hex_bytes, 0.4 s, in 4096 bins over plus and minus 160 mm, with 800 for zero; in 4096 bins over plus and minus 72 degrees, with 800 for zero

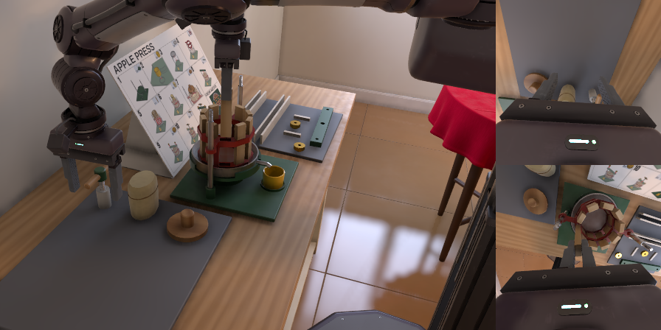R -25 408 897, 0 100 0, -1 0 100, 11. L -251 510 683, 0 100 0, -97 0 24, 74. Base. Camera 663, 3 55 84, 100 -5 0

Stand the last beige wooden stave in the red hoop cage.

8037FB8E2800800800EC980080080080080080054B800800800
